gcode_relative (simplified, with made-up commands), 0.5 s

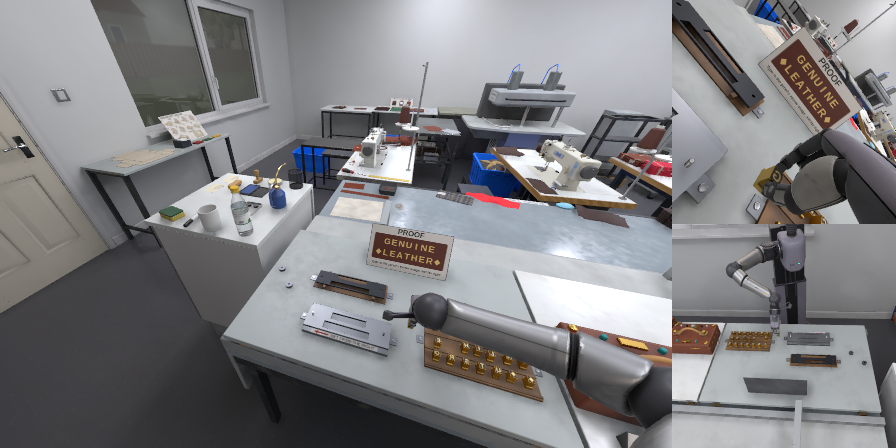R 527 -214 83, -1 0 -100, 95 -30 -1, 3, tips 13 29 104, 14 52 105, 5 37 54, -9 35 49. Base. Camera 140 -3 672, 82 0 -57, 0 -100 0

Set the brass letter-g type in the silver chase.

G91 G1 X26.5 Y100.4 Z-19.6 A0.0 B0.0 C0.0 S0.0
M100 (ring) 0.0 1.0 -1.1
